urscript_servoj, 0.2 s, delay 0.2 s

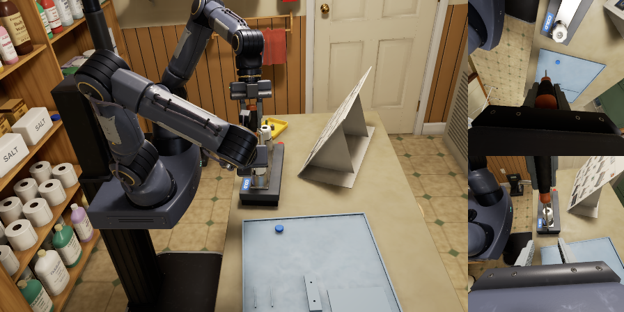R joints 19 10 -3 99 24 82 62, 390 -246 281, 0 71 -71, 100 0 0, 47. L joints -17 34 39 85 -21 66 -19, 395 -113 319, 1 -38 -92, 97 21 -8, 29. Torso joints 576. Base. Camera 489 -1052 867, -14 81 -57, 99 10 -10
servoj([0.3374, 0.1724, -0.0444, 1.7307, 0.4122, 1.4238, 1.0850]) # right
rq_move(145) # right
servoj([-0.2931, 0.5943, 0.6759, 1.4896, -0.3685, 1.1522, -0.3239]) # left
rq_move(188) # left
set_torso([0.576])
set_base([0.000, 0.000, 0.0000])

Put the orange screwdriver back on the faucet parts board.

servoj([-0.3182, 0.5669, 0.5608, 1.5893, -0.1851, 0.9166, 0.2222]) # left
rq_move(255) # left
set_base([0.000, 0.000, 0.0001])
